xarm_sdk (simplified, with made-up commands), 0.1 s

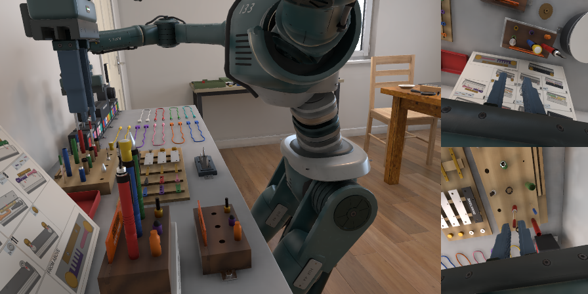R 563 -207 157, -1 0 -100, 99 13 -1, 14. L 381 356 292, 1 -1 -100, -9 100 -1, 27. Base. Camera 232 785 354, -6 -95 -30, -100 7 -5
right.set_servo_cartesian([563.1, -207.2, 157.0, -179.4, 0.2, 97.6])
right.set_gripper_position(110)
left.set_servo_cartesian([381.1, 355.7, 291.5, -179.3, 0.7, -175.0])
left.set_gripper_position(212)
base.move(0.0, 0.0, 0.0)

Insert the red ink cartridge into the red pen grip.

right.set_servo_cartesian([562.9, -206.9, 161.8, -179.4, 0.6, 97.6])
right.set_gripper_position(2)
left.set_servo_cartesian([381.1, 355.7, 291.4, -179.3, 0.7, -175.0])
base.move(-0.1, 0.1, 0.0)
